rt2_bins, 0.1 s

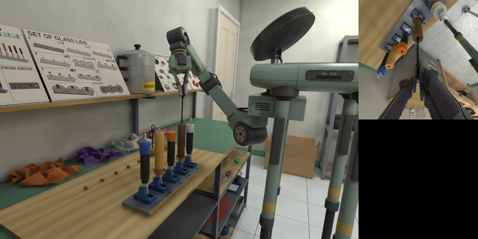R 455 227 366, -30 30 -91, -73 -68 2, 3. Base. Camera 51 986 427, 47 -86 -19, -87 -48 3

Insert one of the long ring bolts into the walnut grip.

0 128 128 112 128 128 128 254 128 128 128
